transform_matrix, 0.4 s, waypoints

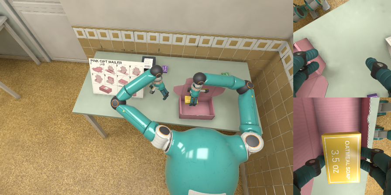R 395 39 173, -1 0 -100, -100 -2 1, 49, tips 0 -33 145, 12 34 146, -12 34 146. L 396 263 217, -1 -9 -100, 52 85 -9, 77, tips 0 48 146, 12 -46 147, -12 -46 147. Base. Camera -196 262 1174, 50 7 -86, 9 -100 -3
right matrix: 0.024 -1.000 -0.011 0.395 -1.000 -0.024 -0.004 0.039 0.004 0.011 -1.000 0.173; gripper: 0.049; thumb: 0.000 -0.033 0.145; index: 0.012 0.034 0.146; middle: -0.012 0.034 0.146
left matrix: -0.851 0.525 -0.014 0.396 0.524 0.847 -0.092 0.263 -0.036 -0.086 -0.996 0.217; gripper: 0.077; thumb: 0.000 0.048 0.146; index: 0.012 -0.046 0.147; middle: -0.012 -0.046 0.147
base: 0.000 0.000 0.000

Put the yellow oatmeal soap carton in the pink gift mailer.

right matrix: 0.023 -1.000 0.005 0.393 -1.000 -0.023 -0.003 0.040 0.003 -0.005 -1.000 0.128; gripper: 0.034; thumb: 0.000 -0.013 0.140; index: 0.012 0.017 0.143; middle: -0.012 0.018 0.143
left matrix: -0.850 0.527 -0.006 0.394 0.525 0.846 -0.093 0.263 -0.044 -0.083 -0.996 0.172; thumb: 0.000 0.047 0.146; index: 0.012 -0.047 0.147
